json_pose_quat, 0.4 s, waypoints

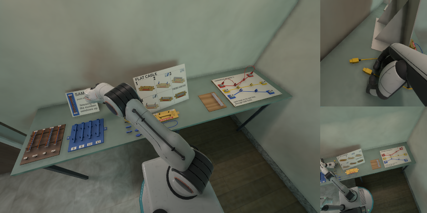R 694 261 802, 25 -1 -97, -5 -100 -1, 12, tips 24 43 155, 25 92 157, 8 62 105, -14 57 94, -30 56 84. Base. Camera 14 146 1578, 59 -18 -78, -29 -96 1
{"arm": {"position": [0.694, 0.261, 0.802], "rotation": [0.001, -0.992, 0.027, -0.126], "gripper": 0.012, "thumb": [0.024, 0.043, 0.155], "index": [0.025, 0.092, 0.157], "middle": [0.008, 0.062, 0.105], "ring": [-0.014, 0.057, 0.094], "little": [-0.030, 0.056, 0.084]}, "base": [0.000, 0.000, 0.000]}

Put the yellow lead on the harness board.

{"arm": {"position": [0.695, 0.261, 0.796], "index": [0.026, 0.091, 0.157], "ring": [-0.014, 0.057, 0.093]}}
